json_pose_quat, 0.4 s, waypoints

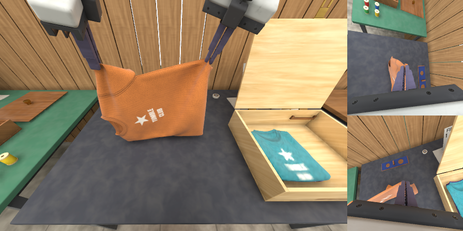R 549 -117 1176, 51 10 -86, -31 -90 -29, 3. L 487 216 1180, 42 29 -86, 88 10 46, 4. Base. Head 0 42. Camera 154 0 1286, 74 0 -67, 0 -100 0
{"right": {"position": [0.549, -0.117, 1.176], "rotation": [0.105, -0.944, 0.193, -0.247], "gripper": 0.003}, "left": {"position": [0.487, 0.216, 1.180], "rotation": [0.070, 0.620, 0.740, 0.252], "gripper": 0.004}, "base": [0.000, 0.000, 0.000], "head": [-0.001, 0.735]}

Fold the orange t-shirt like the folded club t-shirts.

{"right": {"position": [0.545, -0.123, 1.170], "rotation": [0.100, -0.944, 0.207, -0.239], "gripper": 0.000}, "left": {"position": [0.486, 0.212, 1.179], "rotation": [0.070, 0.621, 0.739, 0.250], "gripper": 0.007}, "head": [0.001, 0.735]}
